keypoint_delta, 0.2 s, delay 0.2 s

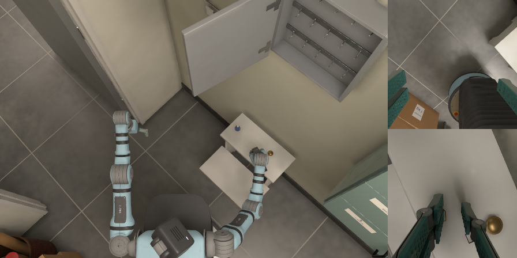R 206 1913 545, 1 91 41, 92 -17 35, 26. L -414 1638 571, 0 100 0, 100 0 0, 120. Camera 2444, -7 94 34, 100 7 0

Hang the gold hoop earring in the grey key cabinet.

R504482511476499483478512481 L500500500
